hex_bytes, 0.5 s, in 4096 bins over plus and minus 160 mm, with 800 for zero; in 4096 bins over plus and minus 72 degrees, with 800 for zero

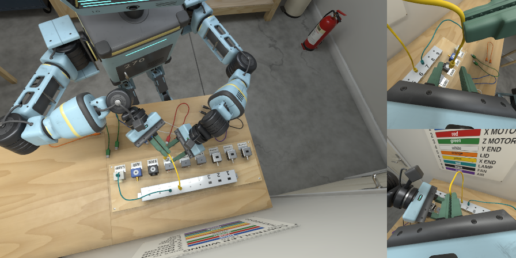R -35 661 154, 62 51 -60, -69 -1 -73, 3. L -20 754 168, -68 64 -36, -52 -9 85, 40. Base. Camera 1847, 8 94 33, 100 -9 0

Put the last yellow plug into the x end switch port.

800800800800800800FF88517FD8D07EE8247F8A35800800800
